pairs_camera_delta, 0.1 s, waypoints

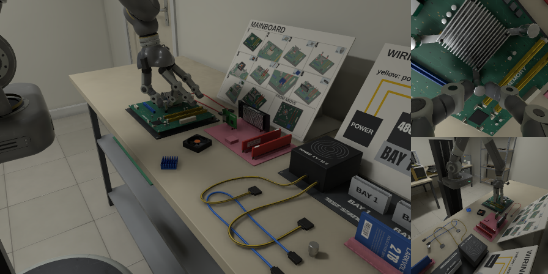R -130 -117 1013, 18 89 42, 92 0 -39, 11, tips 0 -19 176, 30 110 168, 0 15 178, -30 111 168. Camera 434, -2 -88 -47

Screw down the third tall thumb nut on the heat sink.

position x=+1 y=+0 z=+1 rotation rx=+0.1 ry=+24.1 rz=+13.2 grip=-11 thumb thumb_x=+0 thumb_y=+6 thumb_z=-2 index index_x=+0 index_y=-8 index_z=+5 middle middle_x=+0 middle_y=-10 middle_z=-4 ring ring_x=+0 ring_y=-3 ring_z=+2
